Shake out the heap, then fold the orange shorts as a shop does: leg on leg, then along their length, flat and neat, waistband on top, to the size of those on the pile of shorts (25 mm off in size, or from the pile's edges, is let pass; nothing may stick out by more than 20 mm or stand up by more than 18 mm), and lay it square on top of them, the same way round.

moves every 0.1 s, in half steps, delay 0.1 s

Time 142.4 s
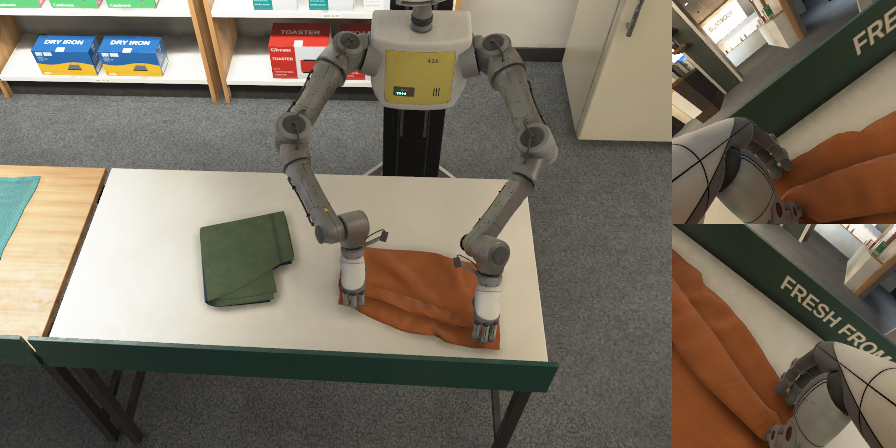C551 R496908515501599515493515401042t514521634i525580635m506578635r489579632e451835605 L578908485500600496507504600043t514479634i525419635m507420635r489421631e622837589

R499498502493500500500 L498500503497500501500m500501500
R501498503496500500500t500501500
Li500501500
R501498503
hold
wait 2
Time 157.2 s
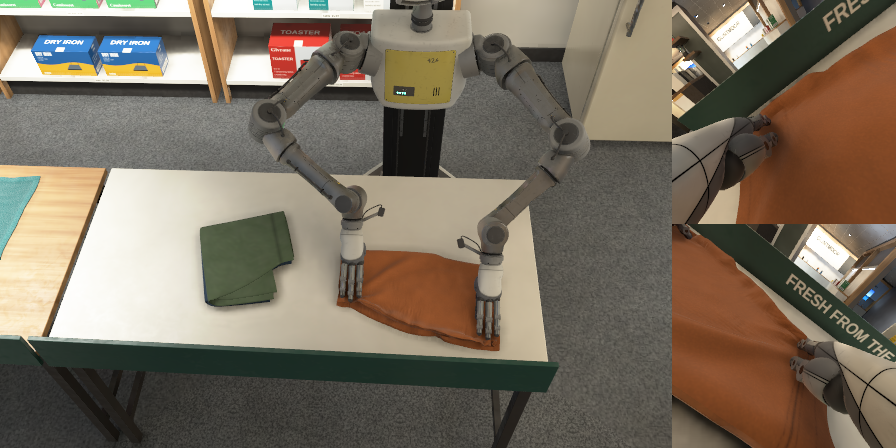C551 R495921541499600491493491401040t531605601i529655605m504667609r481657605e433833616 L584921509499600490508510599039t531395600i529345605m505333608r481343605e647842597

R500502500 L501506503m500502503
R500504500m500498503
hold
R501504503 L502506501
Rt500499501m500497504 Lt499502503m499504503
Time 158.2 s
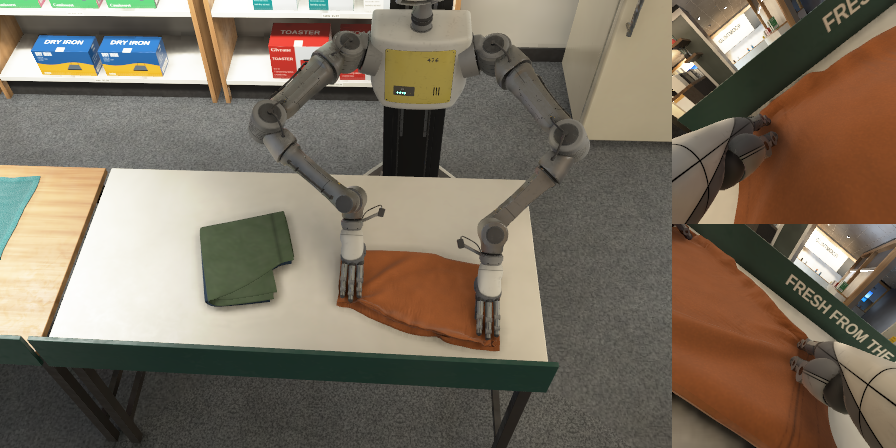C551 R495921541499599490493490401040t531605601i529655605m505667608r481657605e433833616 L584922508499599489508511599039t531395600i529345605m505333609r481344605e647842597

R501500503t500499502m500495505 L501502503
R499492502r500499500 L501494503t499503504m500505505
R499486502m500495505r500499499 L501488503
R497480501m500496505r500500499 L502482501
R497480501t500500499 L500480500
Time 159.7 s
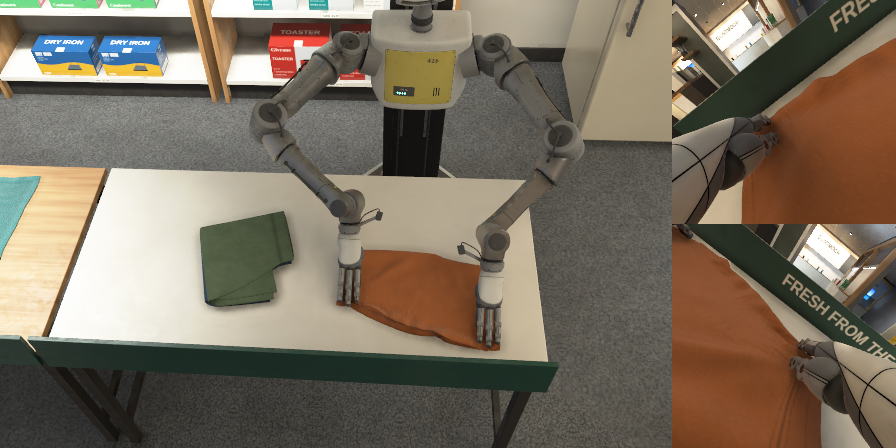C551 R493920536499600492493492401040t531605601i529655605m505666610r481657605e434832615 L584920502500600491508509599040t530395601i529345605m505334610r481343605e643841595

L501508503
Lm500501502
Rt500499501
Lm500502503
Lt500502502
Rt500499501 Lm500503504
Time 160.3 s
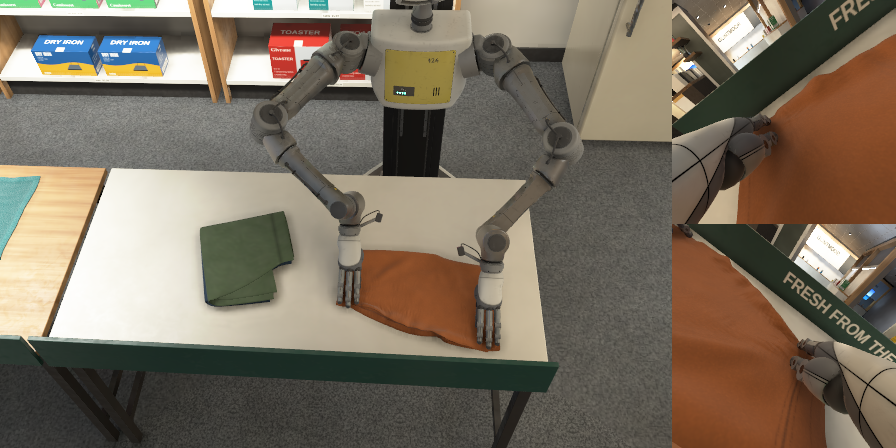C551 R493921536499600491493491401039t531605600i529655605m505666610r481657605e434833615 L584921502499600490508510599039t531394600i529345605m505333608r481343605e643843595

R501502503 L501504503
R501504503t500499502 L501506503
R500504500 Lm500503504
R500504500 L501508503m500504504
Lt499502503
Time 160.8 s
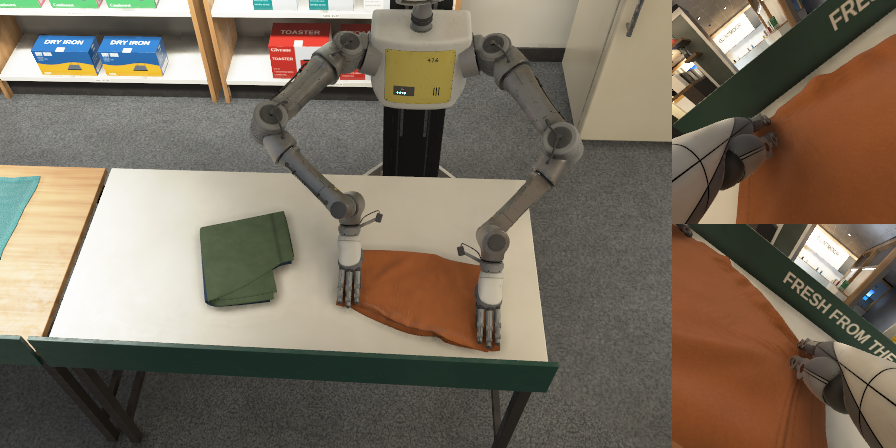C551 R493921536500600491493491401039t531606600i529655605m505666610r481657605e434834615 L584922502499599490508511599040t531395600i529345605m505333609r481343605e643844595

Rt499497503
R500504500
R501506503m500499501 Lt499503503m500505505
Rt499497504
Rr500500501 Lt499503504m500505506
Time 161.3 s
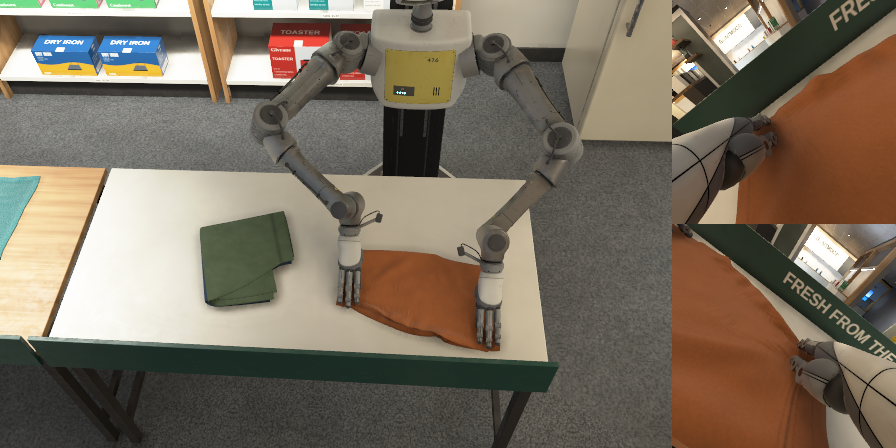C551 R493922536500600490493490401039t531606599i529655604m505666609r481657604e434834615 L584922502499599489508511599039t531395600i529345605m505333609r481343605e643844595

R500504500t499496505i500499500m499498502
Lt499503504
L501506503m500505506
R501496503t499495505r500500499 L501494503
R500484504m500499502 L500480504t499504504m500506506
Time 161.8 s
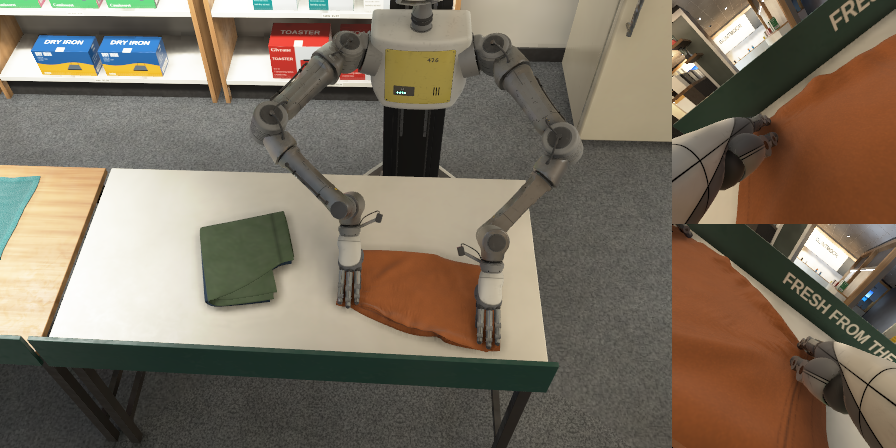C551 R493921536500600490493490401039t531605601i529655604m504665610r481657605e434834615 L584921502499599489508511599040t530396601i529345605m505334610r481343605e643843595

R500474504t499496505r500499500 L500464507m500505505
R501466505m501500500 L501452510t500501501
R502460508t500501499r500500501 L502446513t501498498m500498498
R501456510t501503496m500501499 L501446514t501497497m500496496e504462500
R499454509t501503496m500501499 L499450518m500496495
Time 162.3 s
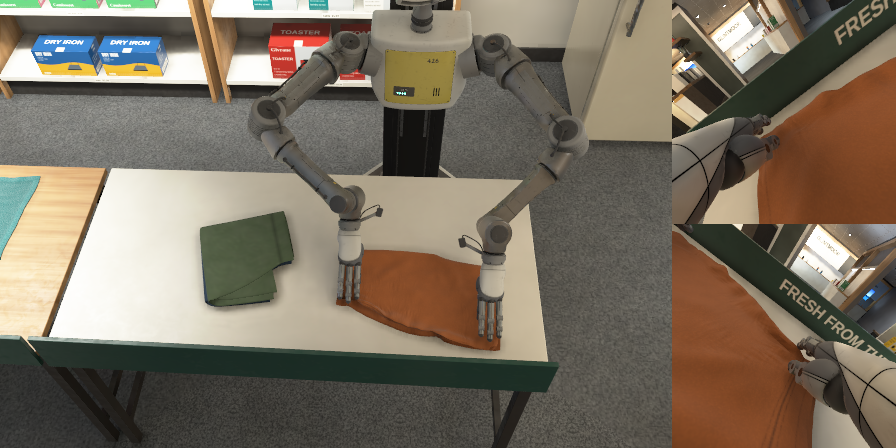C551 R494913537499600491493491401041t530602603i529654604m505665611r481657605e432828616 L584910504499600491508509599039t530397603i529345605m505337613r481343605e646835596

R501456510 L498450522
R503456514t500501499r500500499 L496450530
R505454515 L493448538
R506454518r500500499 L491454546
R505456519 L490456550
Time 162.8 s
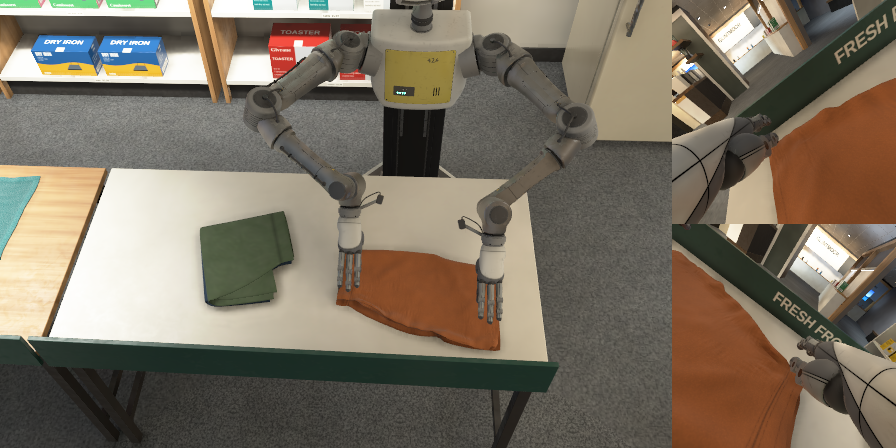C551 R494903539499600491493491401040t530604601i529654604m505666610r481657605e431823618 L583899511499600491508509599039t530395601i529345605m505335610r481343605e650828598

R505458522 L489460552e513468510
R505460522r500500501 L487464555
R506464520 L487468555
R506468520 L488474554
R507472519 L490478548
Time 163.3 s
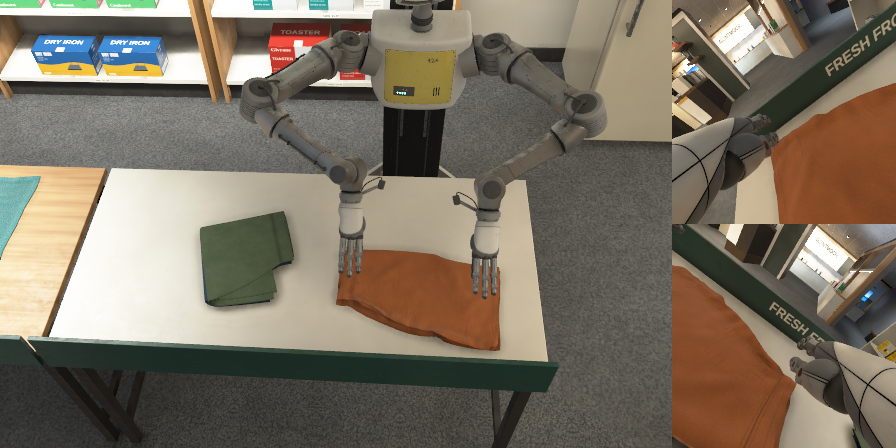C551 R495893545499600491493491401040t530604601i529654604m505666610r481657605e429817621 L579890524499600491507509599039t530395601i529345605m505335610r481343605e655821602

R504476516 L490482543
R503486511 L494490529
R501494505
R501498503
hold
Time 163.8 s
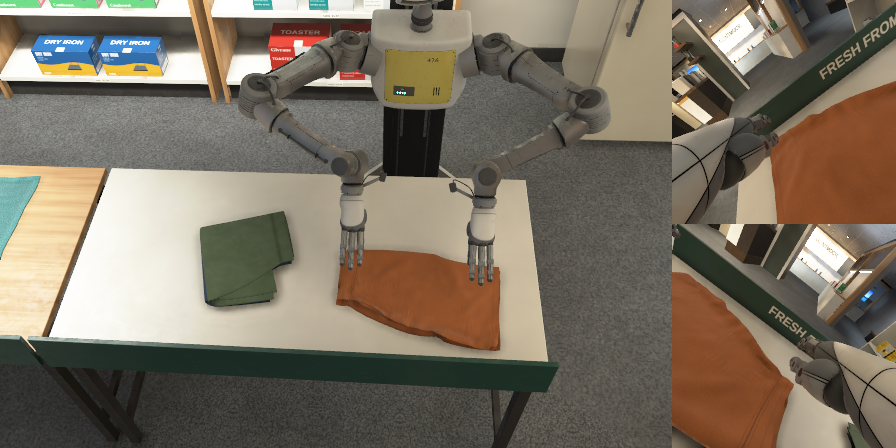C551 R496889547499600491493491401040t530604601i529654604m505666610r481657606e428814623 L578887531499600491508509599039t530395601i529345605m505335610r481343605e657819604

hold
Lt498508508i500504505m500501502r500501501
Lt492536527i498516515m501512511r501506506
Lt485573535i497526522m501527519r504514513
Lt482597525i497534523m502540520r506532522
Lt486582508i498524515m501535515r506534520
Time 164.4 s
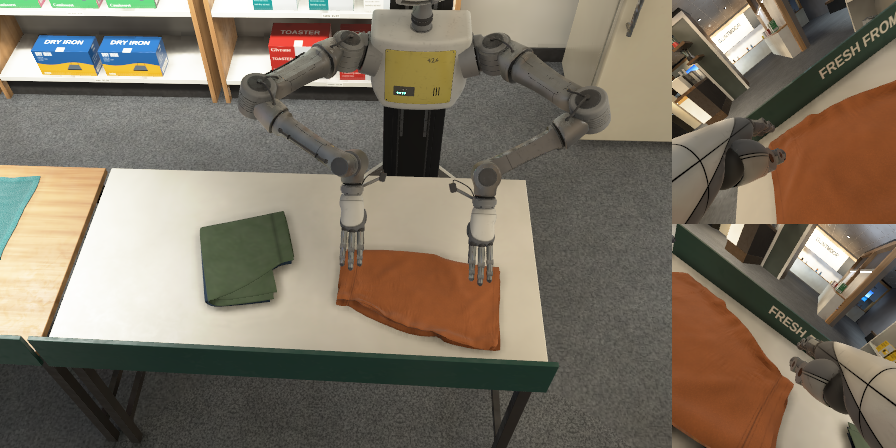C551 R496889547499600491493491401040t530604601i529654604m505666610r481657606e428814623 L578887531499600491508509599057t523426626i527359619m505347621r482349611e657819604

Lt492551496i499518508m501524507r504521511
Lm500513502r502514505
Lm500507500
hold
Rt498492508i500496505m500498502 Lt500501500
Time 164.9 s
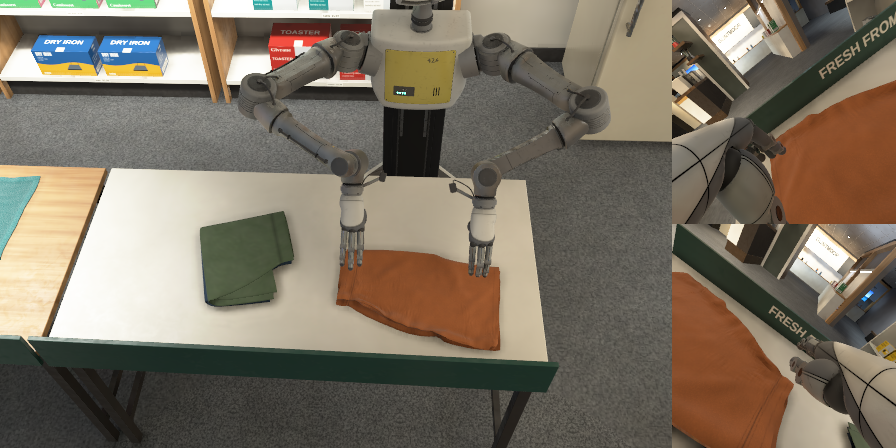C551 R496889547499600491493491401040t530604601i529654604m505666610r481657606e428814623 L578887531499600491508509599104t509510633i525392636m507387635r489386631e657819604

Rt492464528i499489513m501487512r501495505
Rt485427536i497473524m501469521r504485513
Rt482404525i496464525m501459520r506470521
Rt486418507m501465513r506467519
Ri499483508m501479506r504481510
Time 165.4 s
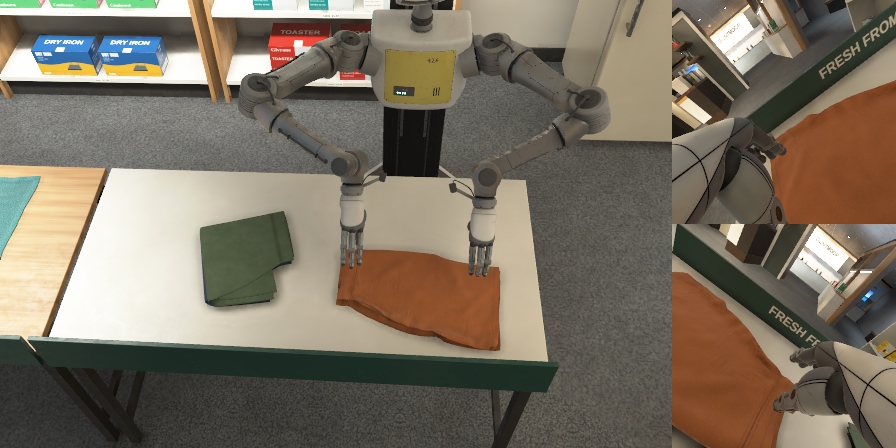C551 R496889547499600491493491401086t514524638i526623630m506629632r486635623e428814623 L578887531499600491508509599104t509510633i525392636m507387635r489386631e657819604

Rt497478496m500489502r502485505
Ri500497501m500494500
hold
B506499500
B516497500
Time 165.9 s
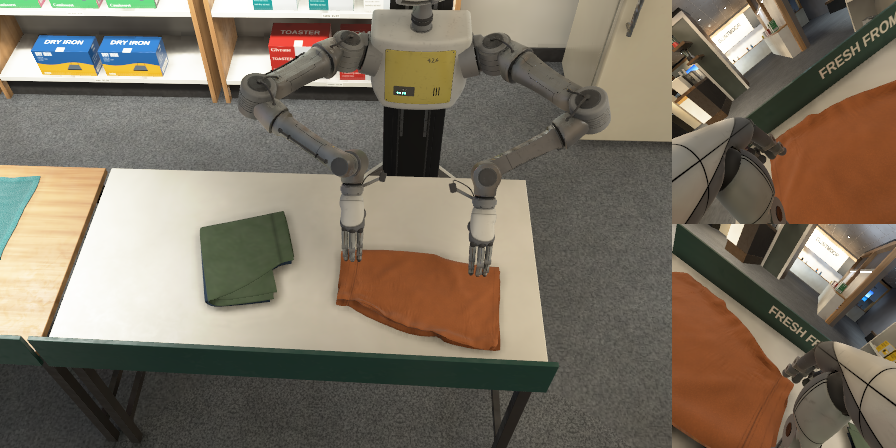C551 R496889547499600491493491401104t509490633i525611635m506613635r488614631e428814623 L578887531499600491508509599104t509510633i525392636m507387635r489386631e657819604

Rr500499500 B528495500
B537494501
B543494501
B544493500
B540493500
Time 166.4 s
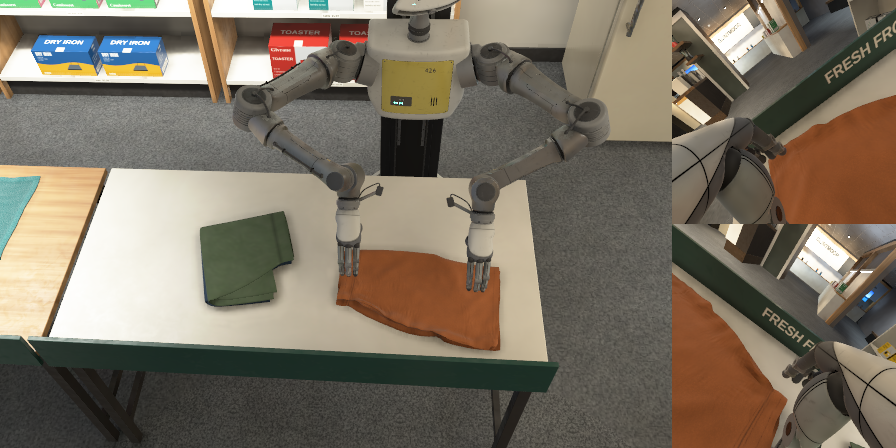C551 R493889532499600492493492401104t509490633i525610636m506613635r488613631e425814607 L574887516500600492508508599104t509510633i525392636m507387635r489386632e654819589

B532495500
B520497500
B508499500
hold
hold
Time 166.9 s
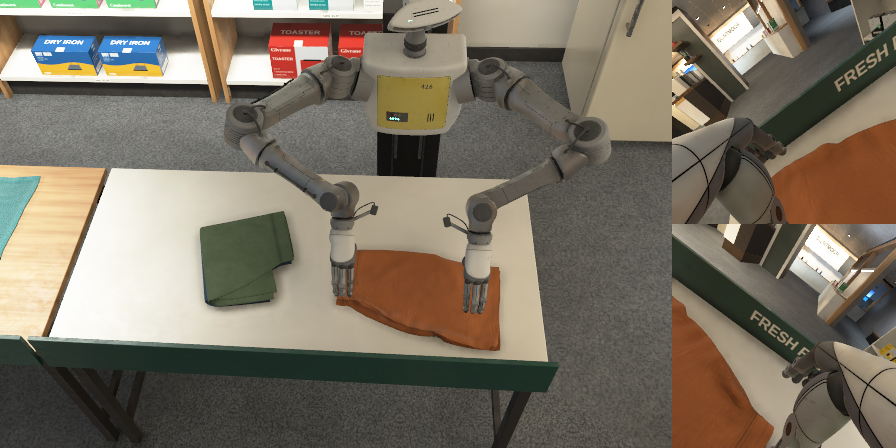C551 R490889518500600492493492401104t509490633i525610636m506613635r488613631e421814594 L571887503500600492507508599104t509510633i525392636m507387635r489386632e651818576

hold
hold
hold
hold
hold
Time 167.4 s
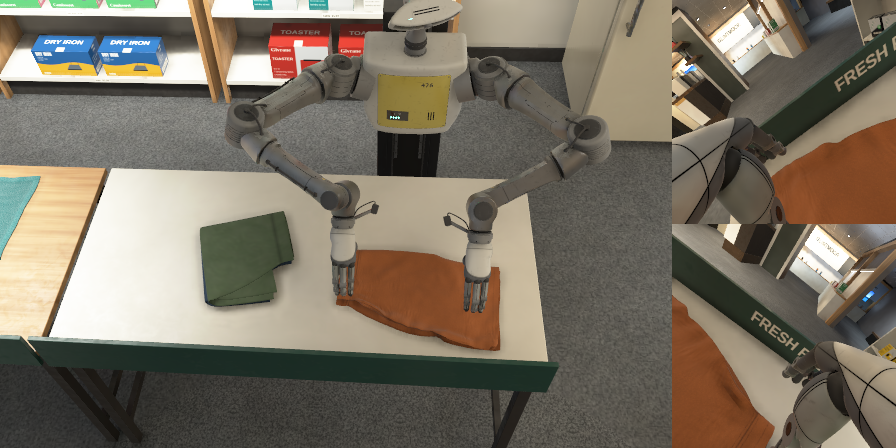C551 R490889518499600492493492401104t509490633i525610636m506613635r488613631e421814594 L571887503499600492508508599104t509510633i525392636m507387635r489386632e651819576

R501498510t500502501i500501500m500497500r500497500 L485494505500506500500t501495501i500497499m500503500r500503500
R502500513t501505501i500497500m500494500r500494500 L471492506501514498500t501492501i500501499m500506500r500506500
R500500516502500501500t501508501i500493500m500491500r500491500 L461490507503520499500t502489501i500504499m500509500r500509500
R500498519503500499500t502509500i500490500m500490500r500490500 L456488506503522499500t502489500i500506499m500511500r500510500
R503498523t502510500i500490500m500489501r500489500 L451488508503524499500t502490500m500511500r500511500
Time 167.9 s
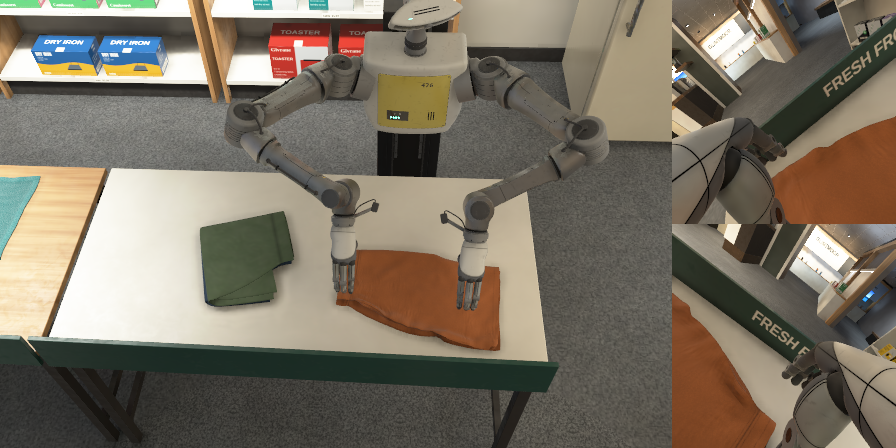C551 R490889521499600492493492401092t510497634i525605636m506605635r489605631e420814595 L565886504499600493518507598089t510501634i525396637m506395635r489394632e648818574

R502498524t502510500i500490500m500489500r500489500 L445488509503526499500t502490500i500505499m500511500r500511500
R502498524502500501500t502510500i500489500m500489500r500489500 L443490510503528499500t502490500i500507499m500511500r500511500e467490485
R502498524504500500500t502510500i500490500m500489500r500489500 L440492510503530499500t502489500i500510500m500511500r500511500e463488484
R502500527t502510500i500490500m500489500r500489500 L437492511503532499500t502490500i500511500m500511500r500511500
R501500529t502510500i500490500m500489500r500489500 L434494512503532499500t501491500i500511500m500511500r500511500
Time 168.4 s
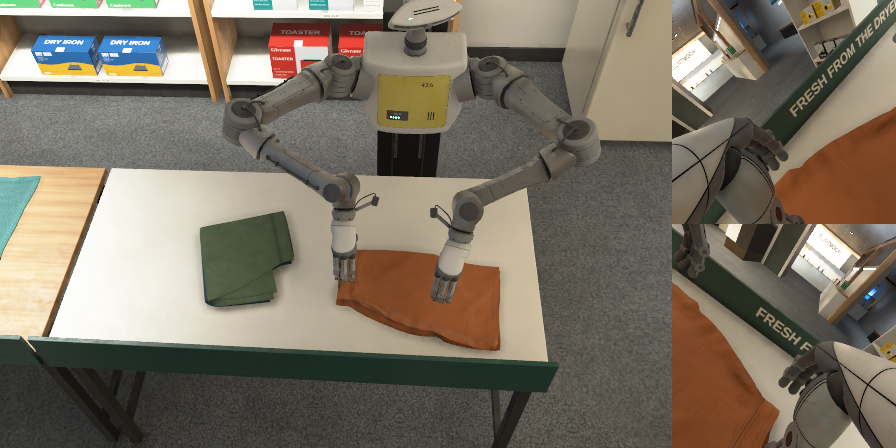C551 R490889527500600494493494400060t512512634i525589636m506588635r489588631e419813597 L550884506499600496542504591059t513485634i525408635m506412635r489411632e639815570

R503498530503500499500t502510500i500489500m500489500r500490500 L434494512503532499500t501493500i500511500m500505500r500505500
R504498528t501509500i500495500m500495500r500495500 L432494512503534499500t500498500i500505500m500505500r500505500
R504500528503500499500t500503500i500495500m500496500r500497500 L432496512503536499500t500498500i500505500
R503500530t500503500 L432498512503536499500t500498500i500502500m500501500e442492484
R503500530504500500500i500496499r500499500 L432500512503534499500t501485497i500509499m500504499e439494484
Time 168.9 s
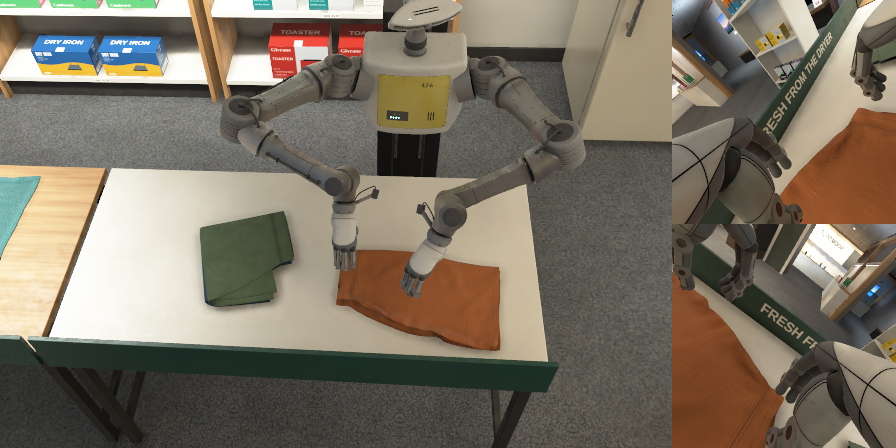C551 R491890534500600496493496400037t514524634i525577636m506577635r489577631e417812599 L532883508500600499568501573040t514477634i524420635m506422635r489421632e627813566

R503500530t501511498i500493498m500496499 L432502512500534500500t500499500i500502500m500501500e439502484
R504502528t500501500i500499500m501500500 L432504512499536502500t500493499i500505500m500503500
R504502528503500499500i500502500m500501500 L433506513499536502500t499507502i500497501m500499501
R502500527i500504501 L436510513500534500500
R502500527504500500500 L437512511500532500500
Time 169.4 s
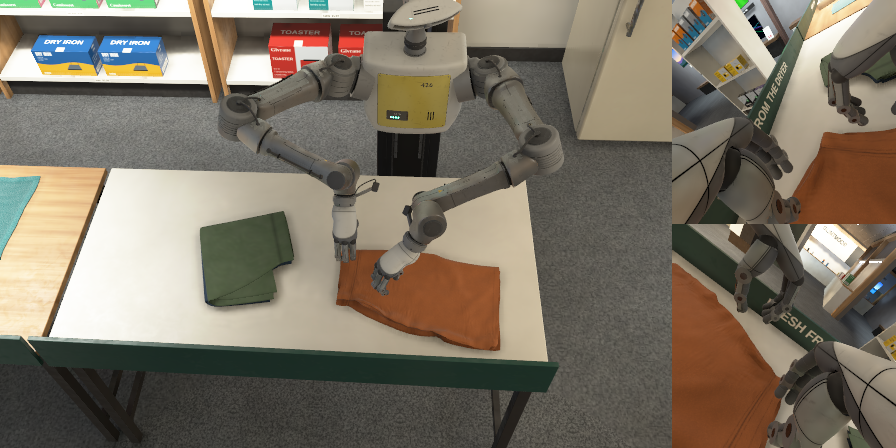C551 R491890541500600498493498400031t515528634i525574635m507575635r489577631e416812600 L516885510500600500586500551030t515471634i524425635m506424635r489421632e615814563

R503500525 L439514512499532502500t500502500m500499500
R506502525 L443514512499530502500
R507504523 L448516513500528500500
R505504522 L451516512500528500500
R504506521 L453516511499526502500
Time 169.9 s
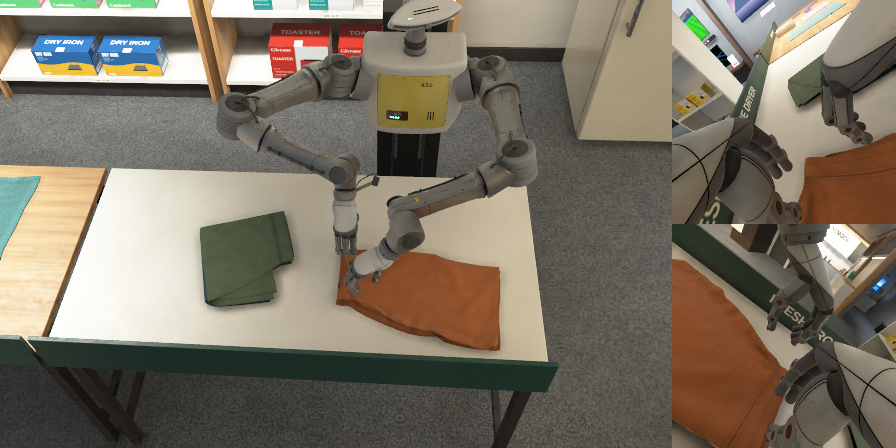C551 R491891547500600500493500400034t514526634i525576635m506576635r489577631e415812601 L500889513500600500597500525037t514476634i525422636m506422635r489421632e600823560

R505506519 L459514510499522502500
R506506518 L464512509500520500500e445524506
R506504513e505500496 L471512508500518500500
L482504506
hold
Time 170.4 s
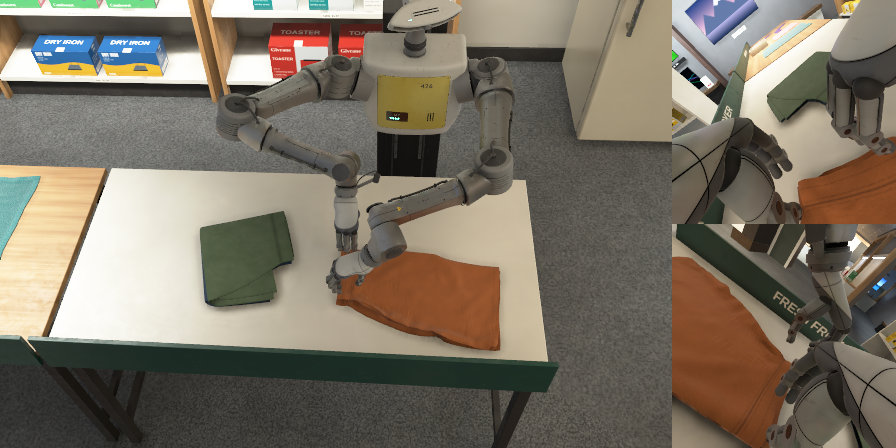C551 R492893551500600500493500400034t514526634i525576635m506576635r489577631e415813601 L489893515500600501600500504037t514476634i525422636m506422635r489421632e587830561

R502498504
R502498504 L503498502
hold
hold
hold
R504498500
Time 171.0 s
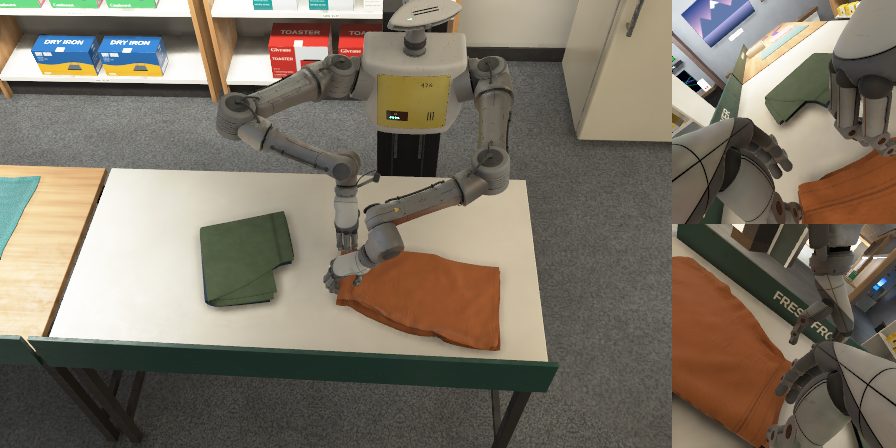C551 R492893551500600500493500400034t514526634i525576635m506576635r489577631e415812601 L488893515500600501600500504037t514476634i525422636m506422635r489421632e586830561

hold
R503498502
hold
hold
R502512501 L500512504498502499500
R502528501 L499528506498504499500
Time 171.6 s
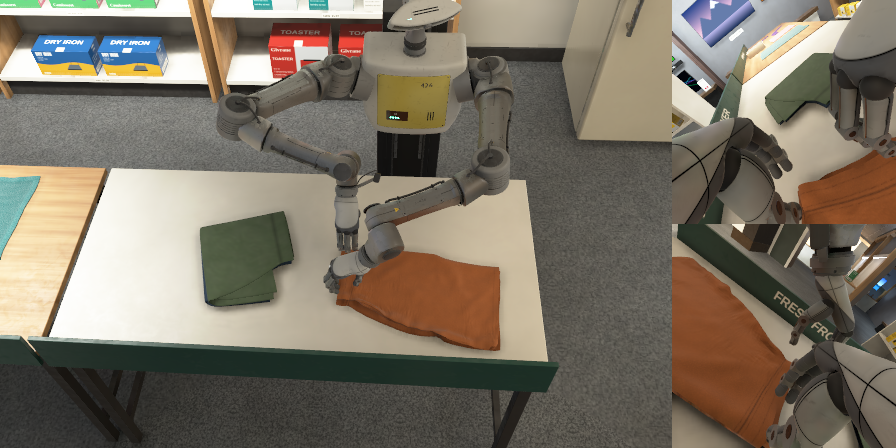C551 R492893551500600500493500400034t514526634i525576635m506576635r489577631e416812600 L488893515500600500600500503037t514476634i525422636m506422635r489421632e586830561

R500542500 L499542506500506500500
R500548500 L500546504499506502500
R502550501 L501550505
R503550502 L502548504
R503542502 L502542504
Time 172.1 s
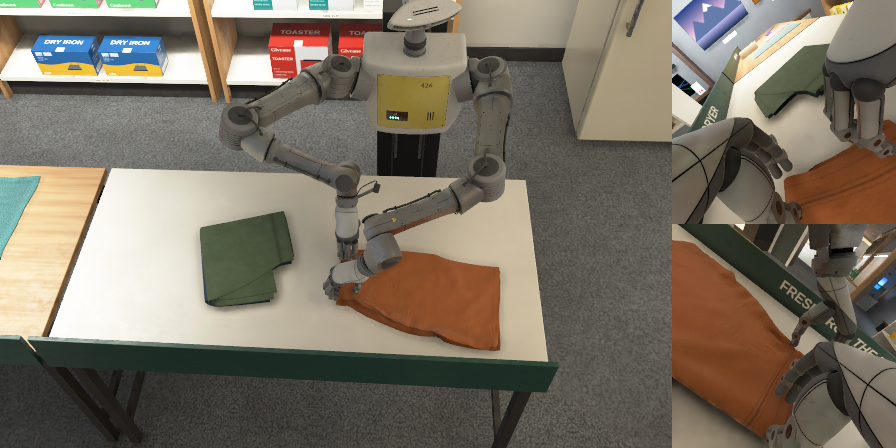C551 R492905551500600500493500400034t514526634i525576635m506576635r489577631e416819598 L487905515500600500600500499037t514476634i525422636m506422635r489421632e584837561

R502534501 L503534502
R501520503 L503520502
R501506503499502502500
Lt500501500
R502500501500500500500
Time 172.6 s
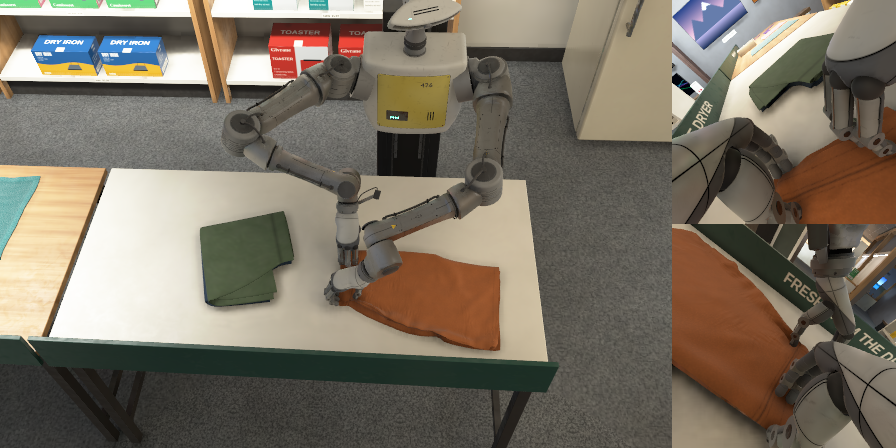C551 R492911551500600500492500400034t514526634i525576635m506576635r489577631e417824596 L487911515500600500600500500037t514476634i525422636m506422635r489421632e583843562

hold
hold
Rm501500501 Lt500501500
R501502503 L502502504
L502504504
R501504503 L502506504
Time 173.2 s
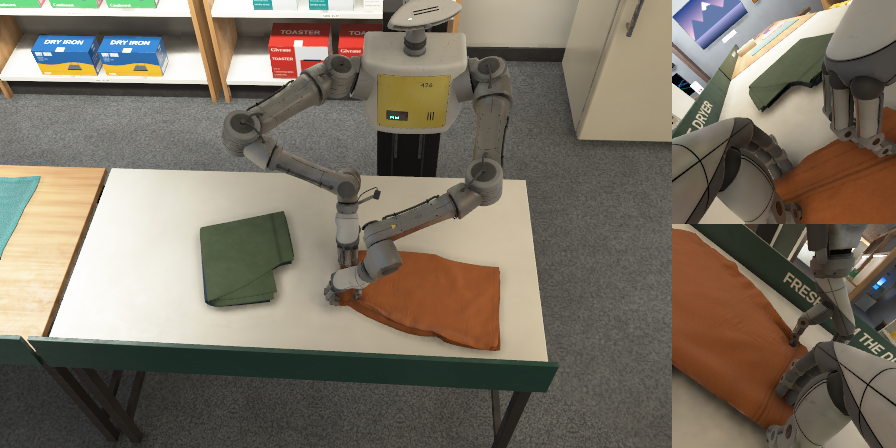C551 R492911551500600499493499400034t514525634i525575635m507575635r489577631e417824596 L487912515500600500600500500037t514476634i525422636m506423635r489421632e583843562

Rm500501500 Lt500501500
hold
Rt500501500i501501500 L502506501i501500499m501499501
hold
R502504501 L503506502t500501500
Lm500498501
Rm499501501
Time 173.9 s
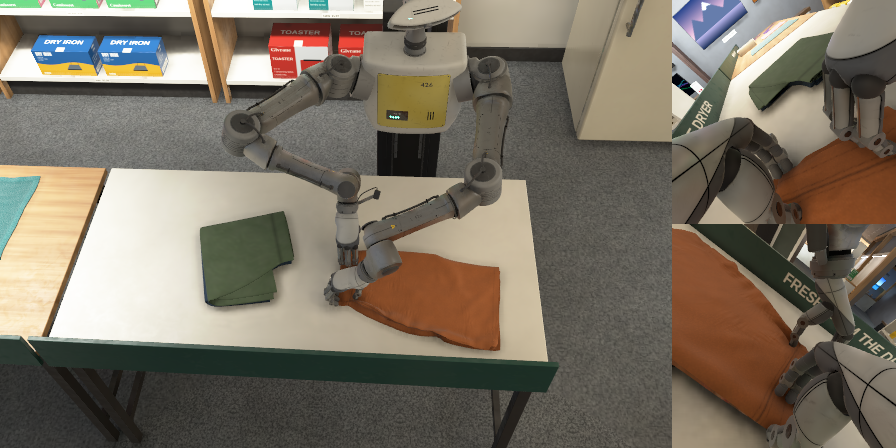C551 R492911551500600499492499400033t515526634i525575635m506575635r489577631e417824596 L487912515500600499600500500038t514476634i525422635m507423635r489421632e583843562

Ri500501501
R502506504 L502508504m500498501
Rm500502501
R501506503i500502500 Lm500497501
hold
Li499500501
Rt500502500i500499500m500499501r500499500 Lt500495499i499502500m500501500r500503500
Rt501505500i500496500m500496500r500496500 L503506502t502480495i499510498m500506499r500505500
R502504501m500495500 Lt504464488i498519495m500511497r500505500
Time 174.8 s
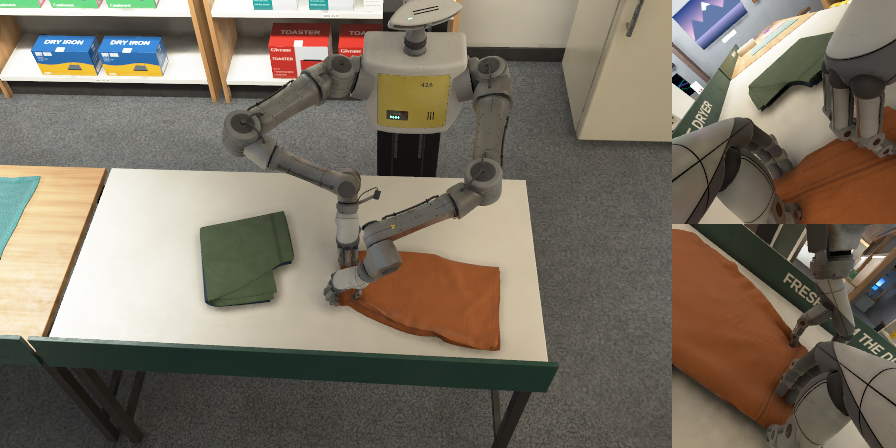C551 R492911551500600499493499400032t515526634i525575635m506575635r489576631e417824596 L487912515500600499600500500036t514475633i525423635m507423635r489423632e583843562

Rt501505500i500496500m500495500r500496500 Lt505459483i498523493m499513496r500504500
Rt501504500i500496500m500496500r500496500 L503504502t503469485i498520493m499512496r500505500
Rt501504500i500495500m500496500r500496500 L503504502t502477489i499517494m499510498r500505500
Rt501504500i500495500m500495500r500496500 Lt502477488i498518493m500509498r500505500
Rt501505500i500494500r500496500 Lt502476488i498520493m500510498r500504500
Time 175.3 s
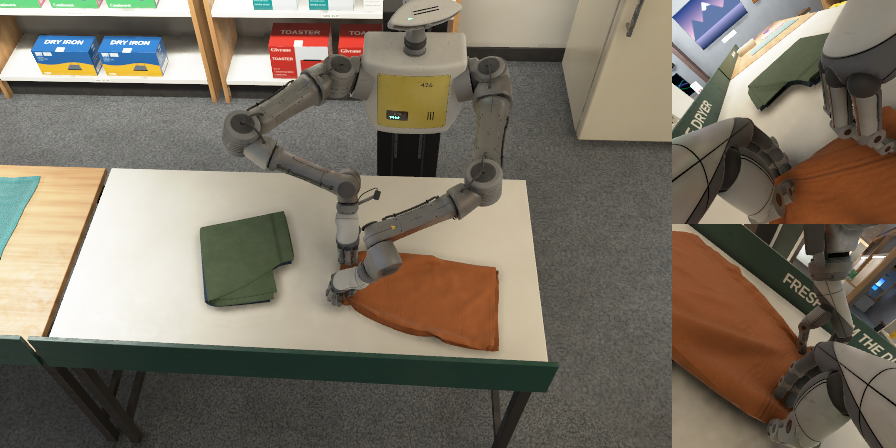C551 R492911550500600499492499400022t516533634i525571636m506570635r489569631e417824596 L487912516499600500600501499002t519452628i524433633m506433633r489431632e583843562

Ri500493500m500495500r500496500 L502506501t502475486i498521492m500511497r500504500
Rt501505500i500497500m500500499r500496500 Lt502474486i498522492r500504500
Rt501505500i500498499r500496500 Lt503473485m500511496
Rt501505500m500501500r500496500 Lt503473485i497522491m500512496r500502500
Rt501505500r500496500 Lt503472485i498523491r500502500
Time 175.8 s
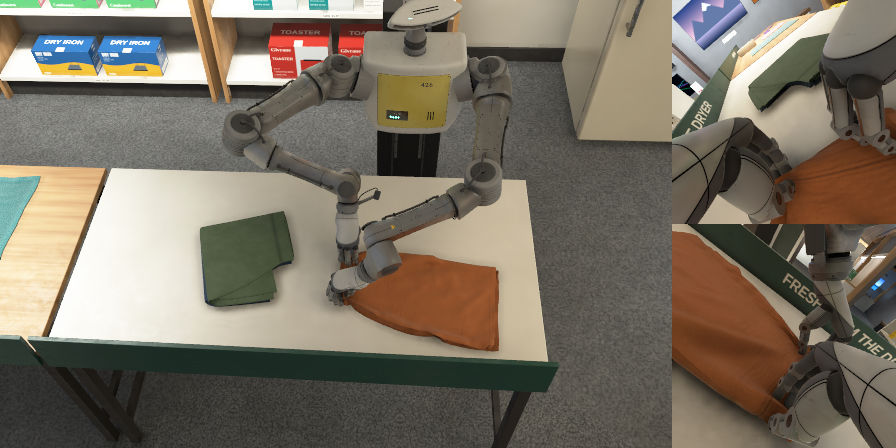C551 R492911551500600499492499400016t516538635i525570636m506570635r489563631e417824596 L487912516499600500600501499002t519452629i523434634m506435634r489436632e583843562

R501504505t501506499m500501500r500495500 L504506500t503472485
Rt501506499r500495500 Lt503472485i500524491m500512496
Rt501506499r500495500 Lt503471484i499524490m500513495r500501500
R502506504t501505500r500495500 Lt503471484i498525490r500502500
Rt501505500m500501500r500495500 Lt503470483m499514494
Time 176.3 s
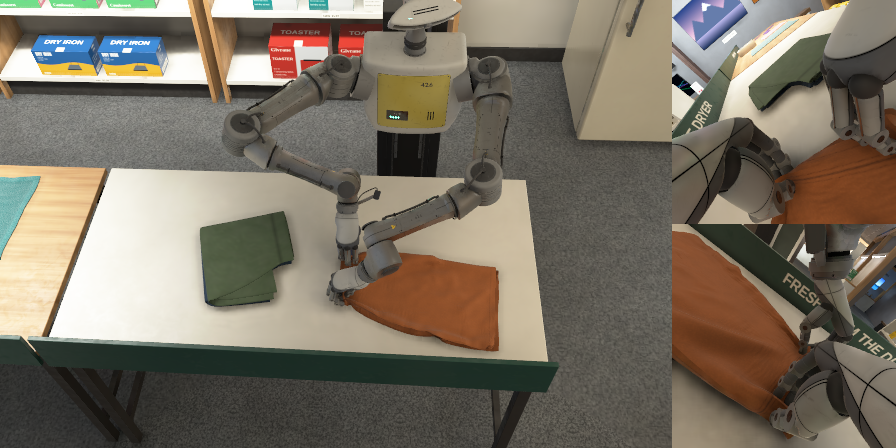C551 R492911551500600499492499400013t517542635i525571636m507571635r489556632e417824596 L487912516499600500600501499001t519452630i524434635m507435634r489439632e583843562

Rt501506499r500495500 L504506500t503470483i498525489
Rt501505499r500503500 L503506502t504469482i492523490m499515494r500502500
Rt502520492i498487496m500495499r500510499 Lt504469482m499516494
Rt504535482i497478492m500490497 Lt504469482
R502504504t506543473i496471488m499487495 Lt504468482i491523490r500501500
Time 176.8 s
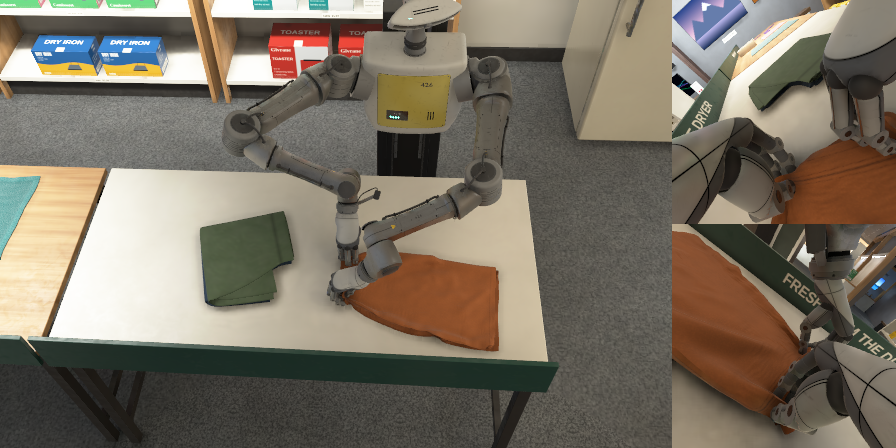C551 R492911551500600499492499400006t518549634i525570636m507571635r489560631e417824596 L487912516499600500600501500000t518452630i530436635m507435635r489441632e583843562

Rt505539475 Lt504468482
R501504505t505538476 Lt504468481i491524489
R500506504t505537476 L503506502t504468481m499516493r500501500
Rt505537476 Lt504468481
Rt505537476 L503504502t504467481
Rt505537476 Lt504467481
Rt505537476 L502506501t504467481
Rt505537476 Lt504467481i490525489m498517493r500501500
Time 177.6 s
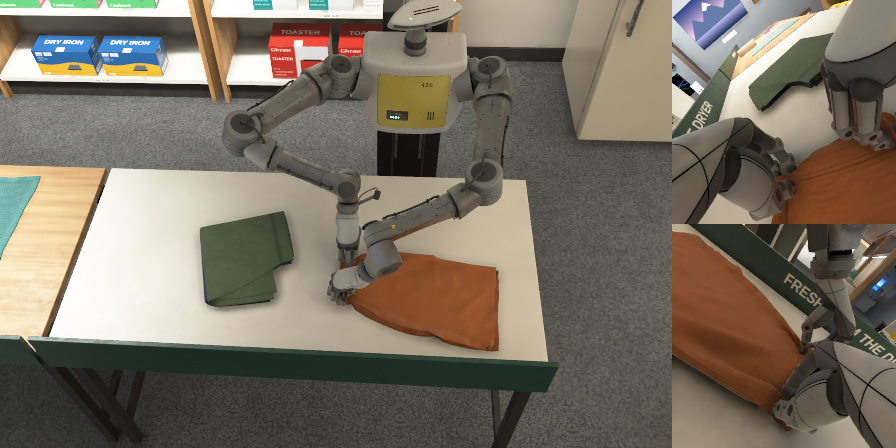C551 R493912551500600499493499400002t519551633i518570635m505569634r489564631e417824596 L487912516499600500600501500000t518452631i531436635m507435636r489442632e583843562

Rt505537476 L503506502t504467481
Rt505537476 Lt504467481
Rt505537476 Lt504467480m500517492
Rt505537476 Lt504467480i491526488r500501500
Rt505537476 Lt504467480
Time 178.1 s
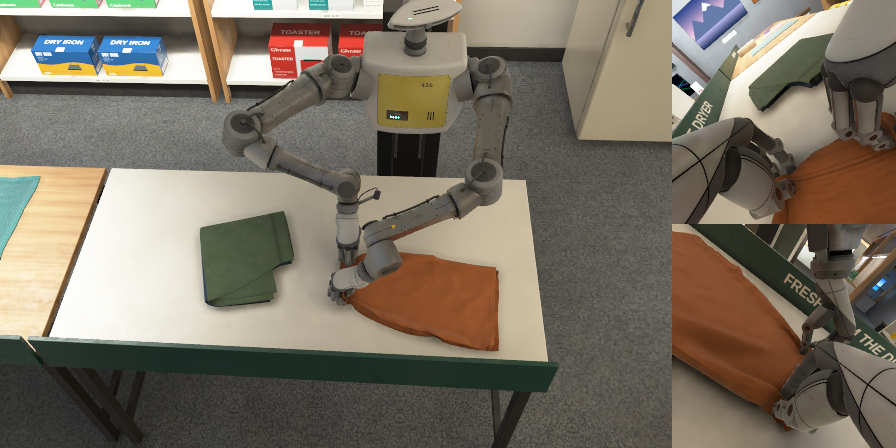C551 R493912551500600499493499400002t519551633i518570635m505569634r489564631e417824596 L487912516499600500600501499000t519451631i529436636m504437636r489444632e583843562

Rt505537476 Lt504467480
Rt505537476 Lt504467480i496529487
Rt505537476 Lt504467480m502515493
Rt505537476 Lt504467480
Rt505537476 Lt504467480
Rt505537476 Lt504467480
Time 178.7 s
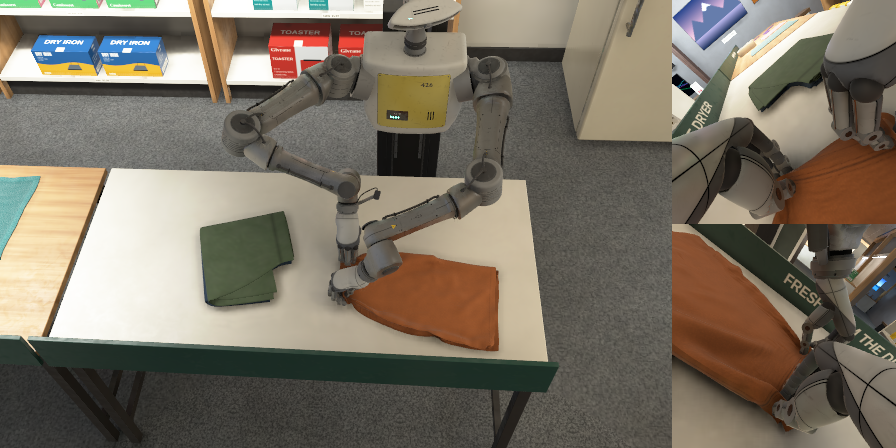C551 R493912551500600499493499400002t519551633i518570635m505569634r489564631e417824596 L487912516499600500600501499000t519451631i524434636m506438636r489444632e583843562

Rt505537476 Lt504467480
Rt505537476 Lt504467480
Rt505537476 Lt504467480
Rt505537476 Lt504467480
Rt505537476 Lt504467480
Rt505537476 Lt504467480
Rt505537476 Lt504467480
Rt505537476 Lt504467480
Rt505537476 Lt504467480
Rt505537476 Lt504467480
R501502505t505537476 L504504500t504467480
R504492505t505537476 L507494500t504467480
R509482505t505537476 L512482500t504467480
R513472506t505537476 L514472499t504467480
R516466508502500501500t505537476 L517464499499500497500t504467480
